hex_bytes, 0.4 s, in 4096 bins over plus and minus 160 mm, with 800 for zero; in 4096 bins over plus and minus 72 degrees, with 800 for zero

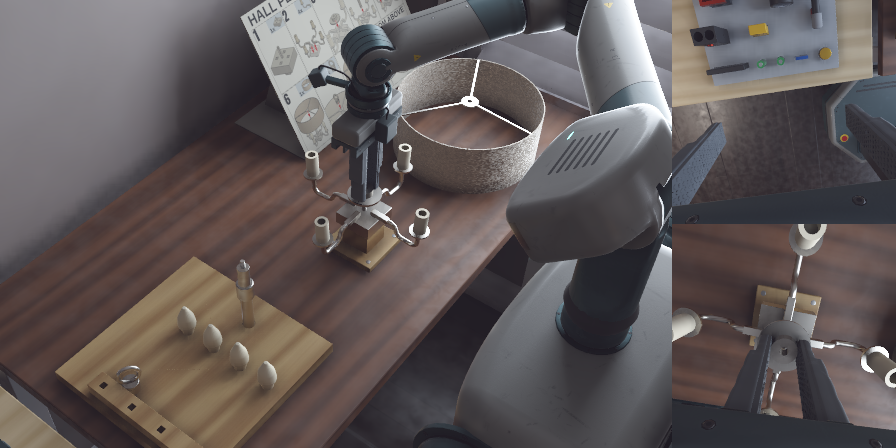R 52 991 1056, 0 100 0, 57 0 82, 27. L -322 769 315, 0 100 0, 61 0 79, 128. Base. Camera 1127, 0 71 70, 100 0 0

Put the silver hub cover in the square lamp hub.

7FC7FA8207FF7FD777FF6800800800800800800000800800800
